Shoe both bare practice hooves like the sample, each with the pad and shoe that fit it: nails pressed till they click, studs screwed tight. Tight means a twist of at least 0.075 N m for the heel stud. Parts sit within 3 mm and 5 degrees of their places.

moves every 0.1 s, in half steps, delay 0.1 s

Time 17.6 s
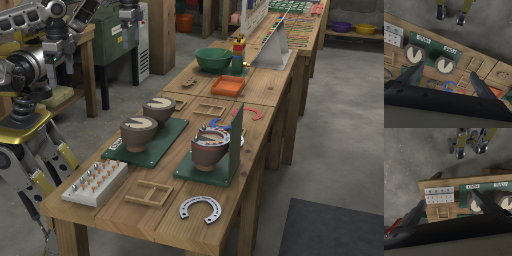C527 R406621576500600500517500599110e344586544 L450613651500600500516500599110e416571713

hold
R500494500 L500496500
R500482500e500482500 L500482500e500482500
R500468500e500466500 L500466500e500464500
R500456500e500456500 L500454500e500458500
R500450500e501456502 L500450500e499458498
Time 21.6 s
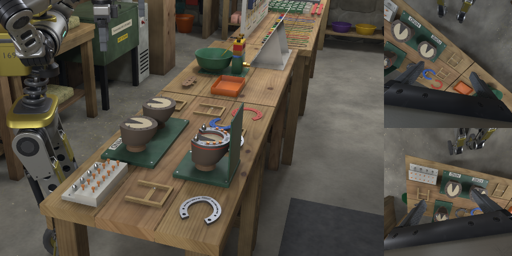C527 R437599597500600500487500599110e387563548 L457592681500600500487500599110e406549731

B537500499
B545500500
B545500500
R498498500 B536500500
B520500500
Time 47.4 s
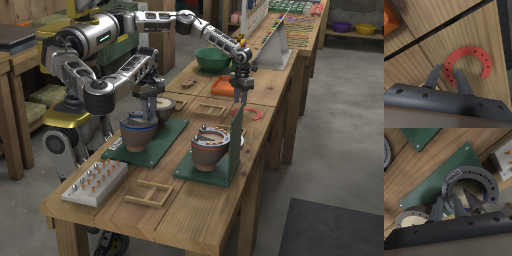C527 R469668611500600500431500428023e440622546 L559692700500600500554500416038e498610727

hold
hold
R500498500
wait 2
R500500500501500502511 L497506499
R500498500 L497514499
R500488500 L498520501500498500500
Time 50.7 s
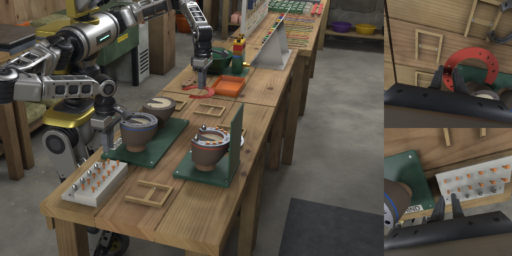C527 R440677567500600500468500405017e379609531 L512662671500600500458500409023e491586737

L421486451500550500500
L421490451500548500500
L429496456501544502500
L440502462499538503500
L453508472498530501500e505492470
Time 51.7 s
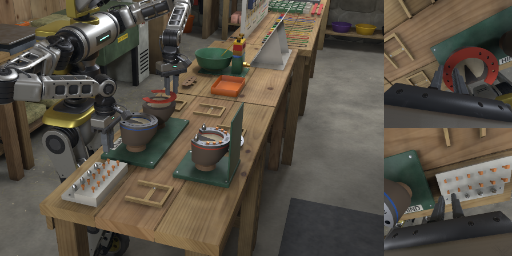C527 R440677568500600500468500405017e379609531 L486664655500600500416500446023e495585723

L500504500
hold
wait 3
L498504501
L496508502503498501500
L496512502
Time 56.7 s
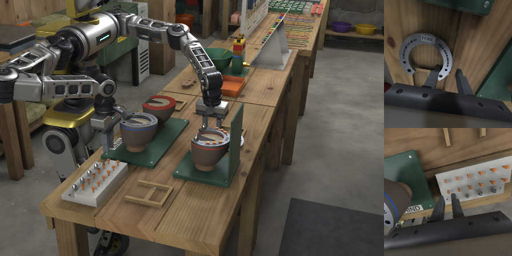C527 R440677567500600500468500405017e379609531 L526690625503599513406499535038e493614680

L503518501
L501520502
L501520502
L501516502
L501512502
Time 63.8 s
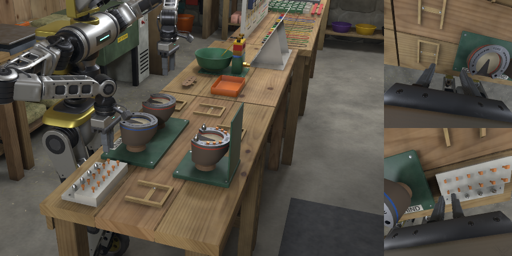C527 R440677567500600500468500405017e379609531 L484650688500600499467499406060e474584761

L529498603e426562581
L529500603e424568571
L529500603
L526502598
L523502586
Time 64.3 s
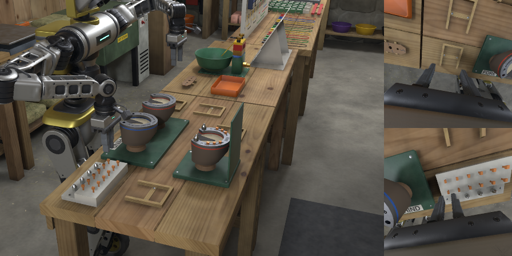C527 R440677567500600500468500405017e379609531 L491650716500600499466499406060e454603779

L522500571
L517500556
L512502543
L510502533
L507500521
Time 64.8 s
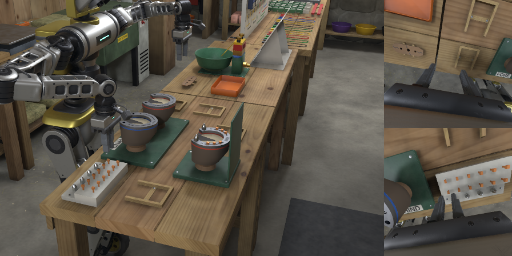C527 R440677567500600500468500405017e379609531 L496651732500600500466500406060e446611782

L505500511
L503500507
hold
hold
hold
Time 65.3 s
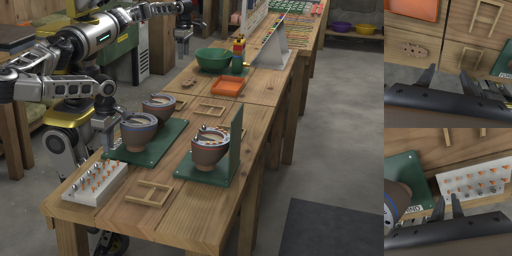C527 R440677567500600500468500405017e379609531 L497651735500600500467500406060e445612782

hold
hold
B497500500
B488500500
B481500500
B484500500
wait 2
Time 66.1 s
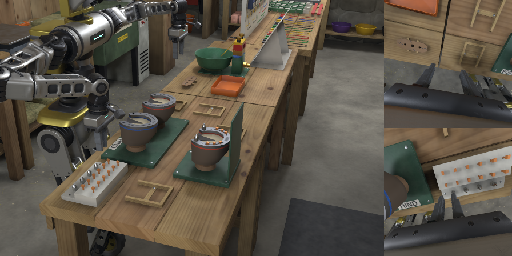C527 R433677569500600500468500405017e373609533 L490650736500600500466500406060e439612784

hold
hold
hold
hold
R510504498
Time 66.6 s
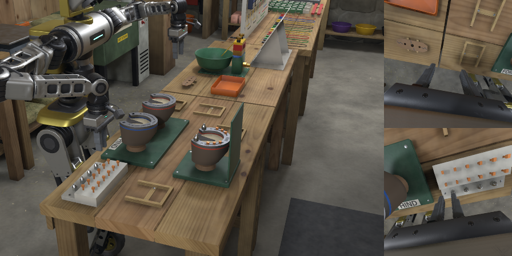C527 R434677569500600500468500405017e373609533 L491651736500600500467500406060e439612784

R517510495
R523522492
R525530492
R516530496
R506526498
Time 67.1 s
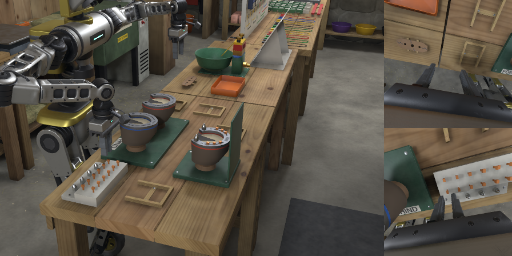C527 R438681568500600500468500405017e378612532 L491651736500600500466500406060e439612784

R502520499
R502518499
R500512500
R500506500
R500504500
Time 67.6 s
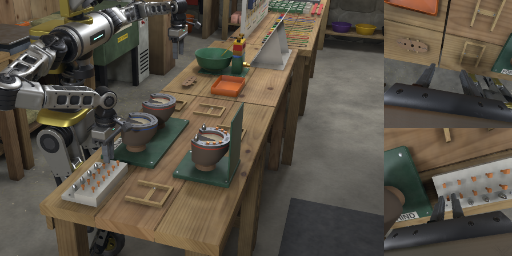C527 R439687567500600500468500405017e380614532 L491651736500600500466500406060e439612784

hold
hold
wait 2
R500498500500500500483
hold
R500500500
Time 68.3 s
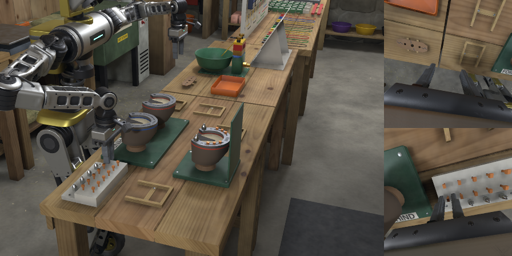C527 R439687567500600500468500405015e380614532 L491651736500600500467500406060e439612784

hold
R500494500
R500482500
R500468500
R498458501
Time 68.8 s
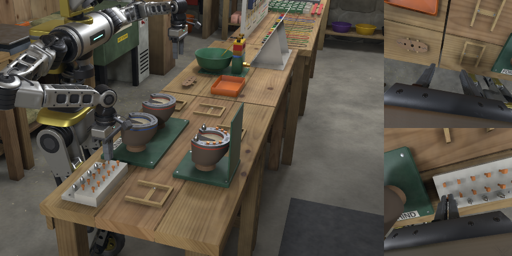C527 R439685567500600500468500405005e379613532 L491651736500600500467500406060e439612784

R502442504
R504424509
R510418524
R521420545
R532430565
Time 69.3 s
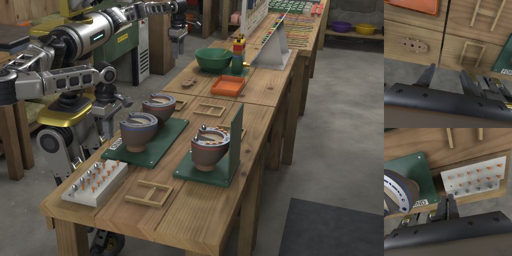C527 R441666571500600500468500405005e379611531 L491651736500600500467500406060e439612784

R535444578e614516502
R539456586e624512510
R540464589e630504525
R541472591e626500536
R542476593e621482549
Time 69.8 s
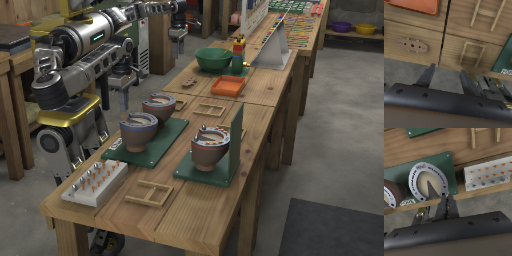C527 R452651596500600500468500405005e417614536 L491651736500600500466500406060e439612784

R542480593502498499500e607460552
R542484593e596460563
R542488593e589472571
R544492594
R543496595500500500500
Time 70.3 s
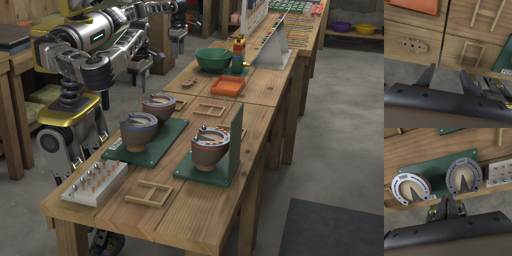C527 R464647622500600500469500405005e444606555 L491651736500600500466500406060e439612784

R543496595
R543500595
R542506593
R539510588
R537512576
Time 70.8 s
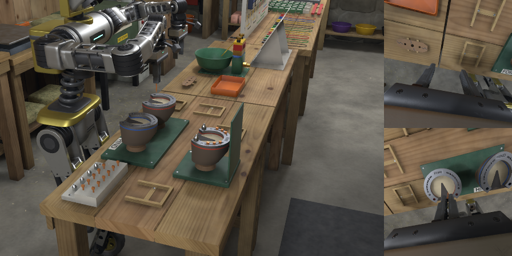C527 R476648648499600499469499405005e460604580 L491651736500600500466500406060e439612784

R528516560
R521520545
R515520531
R508520518
R503518507
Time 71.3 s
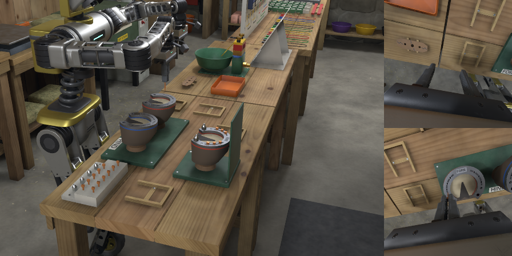C527 R481652660500600500469500405005e463605590 L491651736500600500466500406060e439612784

R501512502
hold
R500502500
hold
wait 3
R502504499
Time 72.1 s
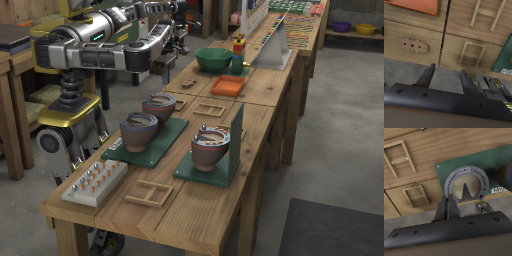C527 R481655660500600500469500405005e463607591 L491651736500600500467500406060e439612784

R503508497
R503510497
R500510500
R500510500
R500506500
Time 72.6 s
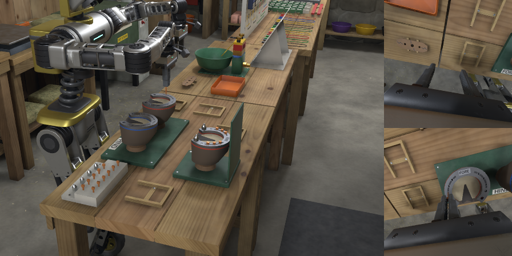C527 R482657660500600500469500405005e463608591 L491651736500600500467500406060e439612784

R500502500
hold
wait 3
R500512500
R500522500
R500530500
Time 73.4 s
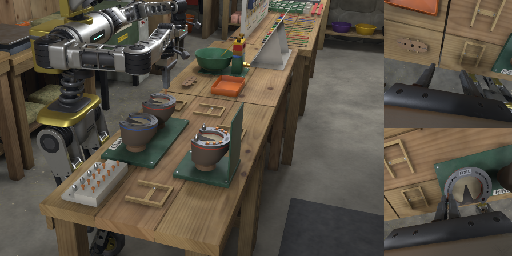C527 R482659660500600500469500405005e463609591 L491651736500600500467500406060e439612784

R500532500
R500528500
R500522500
R500514500
R500512500
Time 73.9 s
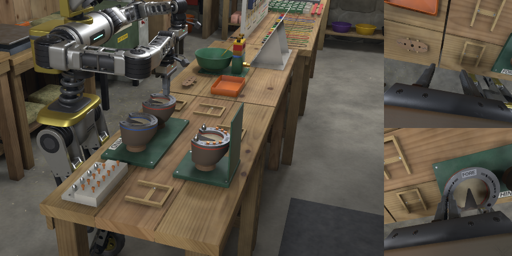C527 R482666660500600500469500405005e463612591 L491650736500600500466500406060e439612784

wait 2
R500506500
R500500500
R500498500
R500494500
hold
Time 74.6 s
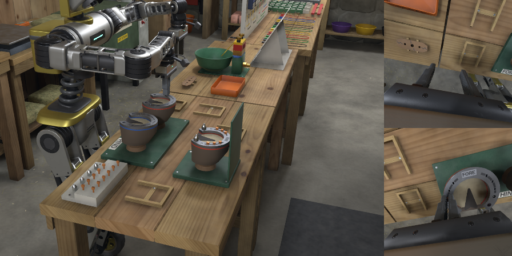C527 R482666660500600500469500405005e463612591 L491651736500600500467500406060e439612784

hold
R500494500500500500512
hold
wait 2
R500494500
R500482500
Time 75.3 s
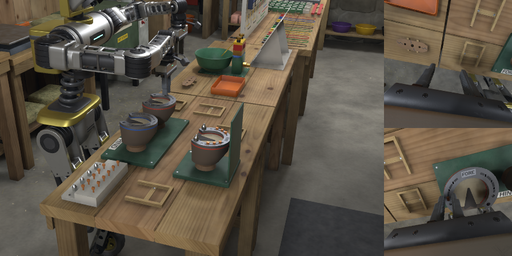C527 R482665660500600500469500405017e463612591 L491651736500600500466500406060e439612784

R495472489
R487466471
R477468447
R467474423
R460482411
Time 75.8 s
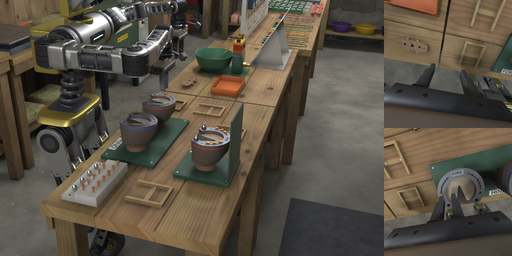C527 R479658654500600500469500405017e461608584 L491651736500600500467500406060e439612784

R457490405
R457496403
R457500403
R457504403
R457506403
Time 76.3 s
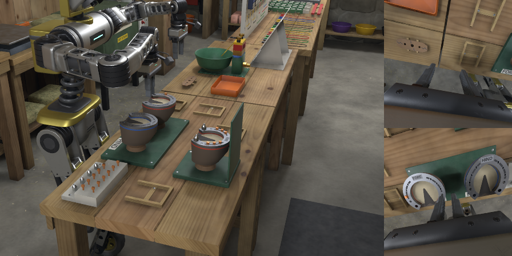C527 R466655625501600500469500405017e444609554 L491651736500600500467500406060e439612784

R457508405
R457512405
R457516405
R458518407
R458522407
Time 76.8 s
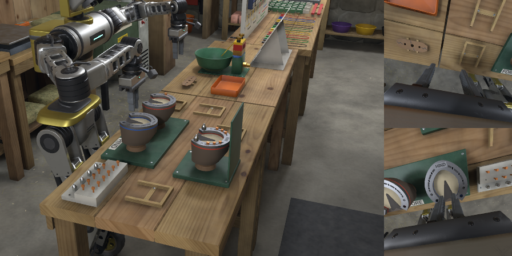C527 R455658601500600500469500405017e421611538 L491651736500600500467500406060e439612784

R460526406500502500500
R459532409
R460538411
R464546415
R467554423
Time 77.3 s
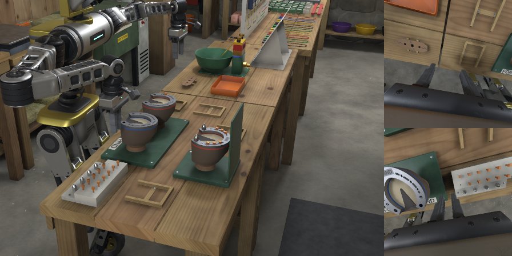C527 R443667573500600501468501405017e381610531 L491651736500600500467500406060e439612784

R472558438
R480556458
R490550476
R495542487
R498532494
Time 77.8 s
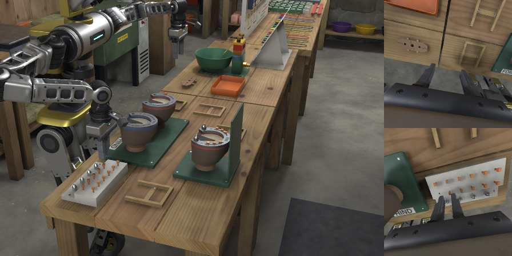C527 R437682560500600500468500405017e373609533 L491651736500600500467500406060e439612784

R500524500
R501518502
R500512500
R500506500
hold
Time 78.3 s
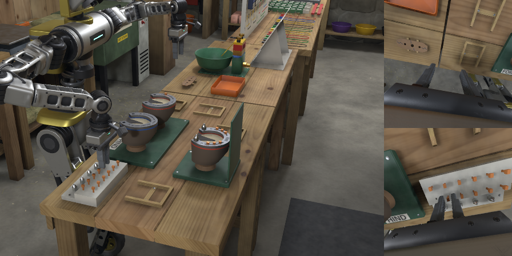C527 R437687560500600500469500405017e374610532 L491651736500600500466500406060e439612784

hold
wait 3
R500500500500500500483
hold
hold
hold
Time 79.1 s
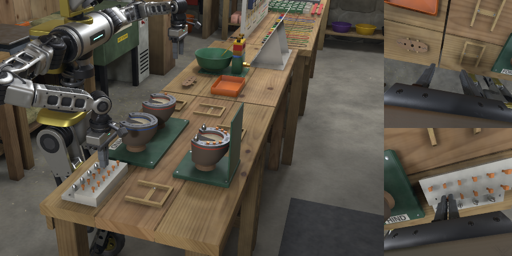C527 R437688560500600500469500405005e374610532 L491651736500600500466500406060e439612784

R500492500
R500480500
R500466500
R500452500
R503434503
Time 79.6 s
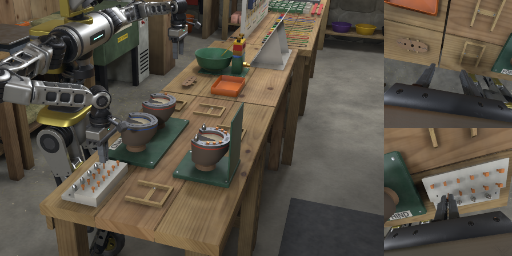C527 R437680560500600500468500405005e372609533 L491651736500600500467500406060e439612784

R507418512
R516414532
R527422558
R538434575e594504486 Le501500502
R543446586
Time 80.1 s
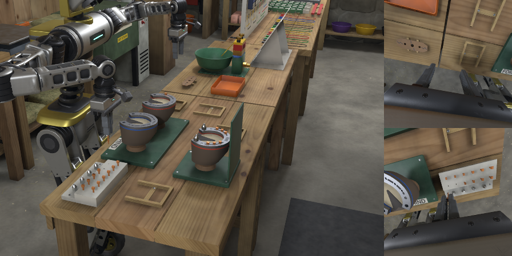C527 R442660569500600500468500405005e378609532 L491651736500600500466500406060e439612784

R545458592
R546468593
R549472594
R548478597e626484542 Le500502500
R549482599
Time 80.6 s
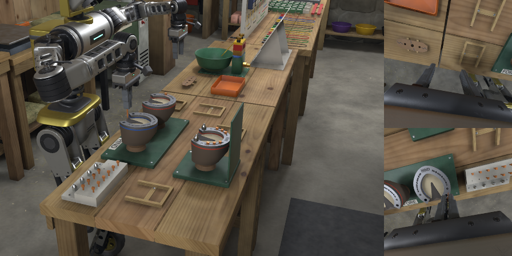C527 R455650595500600500468500405005e412608534 L491651736500600500466500406060e439612784

R549486599
R549490599
R550492598
R549496599
R549500599
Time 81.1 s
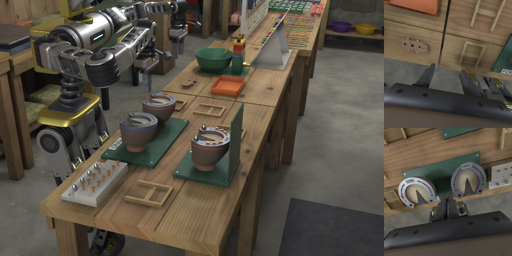C527 R468647622500600500468500405005e443605553 L491651736500600500467500406060e439612784

R550504598
R550506596
R545512590
R540518579
R531522563502498499500
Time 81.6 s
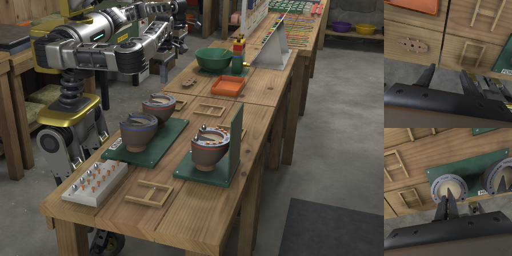C527 R481649648500600500468500405005e459603578 L491651736500600500466500406060e439612784

R523524544
R515524524
R507522510
R501520502500500500500
R499516498
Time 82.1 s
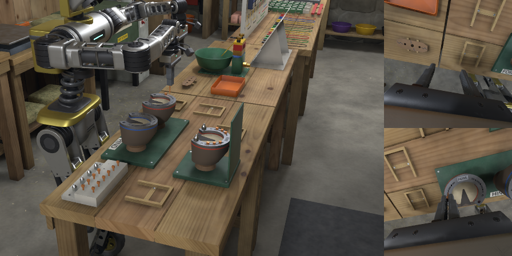C527 R486655657500600500469500405005e463607589 L491651736500600500466500406060e439612784

R500512500
R500510500
R500506500
hold
hold
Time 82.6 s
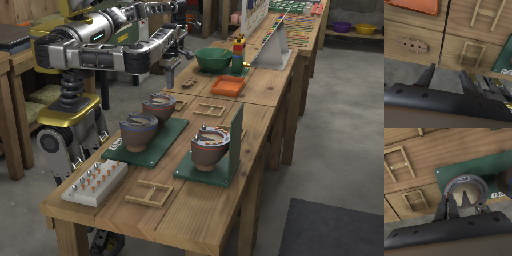C527 R486658657500600500469500405005e463608589 L491651736500600500467500406060e439612784

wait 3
R500512500
R500524500
R500530500
R500532500
R500528500
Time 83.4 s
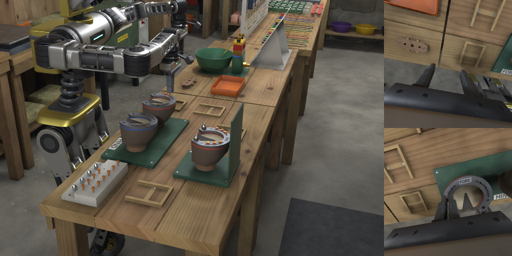C527 R486663657500600500469500405005e463610589 L491651736500600500467500406060e439612784

R500522500
R500514500
R500514500
hold
R500512500
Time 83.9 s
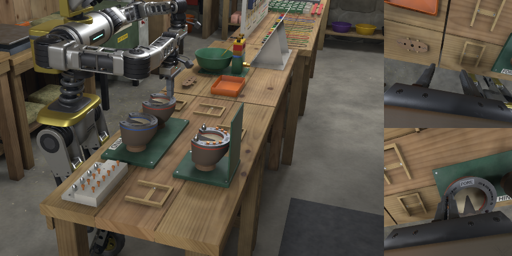C527 R486666657500600500469500405005e462612589 L491651736500600500466500406060e439612784

R500506500
R500500500
R500498500
R500494500
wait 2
R500494500500500500512
hold
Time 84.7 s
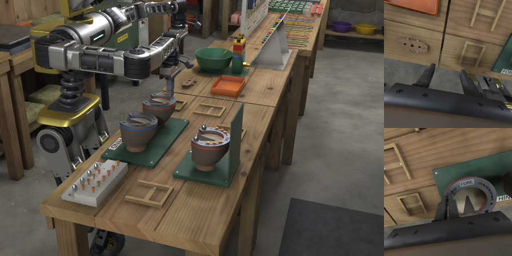C527 R486666657500600500469500405010e462612589 L491651736500600500467500406060e439612784

hold
hold
R500494500
R500482500
R495472489
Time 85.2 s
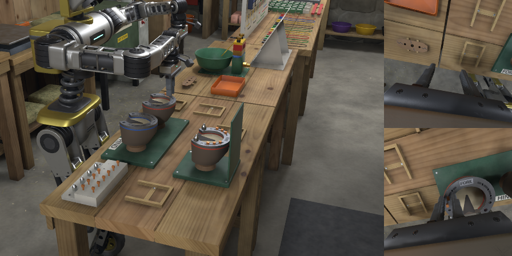C527 R486664657500600500469500405017e462611589 L491651736500600500466500406060e439612784

R485466469
R472468445
R461476419
R456486406
R452494403
